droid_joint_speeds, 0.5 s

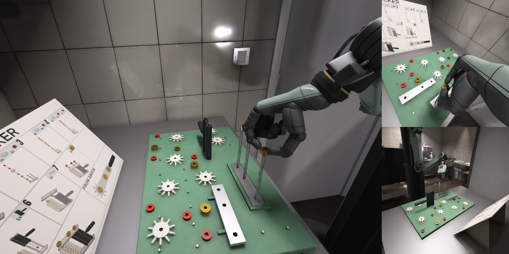R joints -36 -4 127 -37 -104 80, 474 145 179, 21 19 -96, 60 -80 -3, 8, tips 23 36 129, 24 73 131, 8 53 81, -14 49 72. Torso joints 816. Base. Camera 631 481 422, 2 -89 -46, -100 0 -4

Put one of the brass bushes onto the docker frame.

[0.01, -0.04, -0.07, 0.02, 0.09, 0.06, 0.96, 0.000, 0.000, 0.000, 0.000, 0.000, 0.000, 0.000, 0.000, 0.000, 0.000, 0.000, 0.000, 0.000, 0.000, 0.000, 0.000]
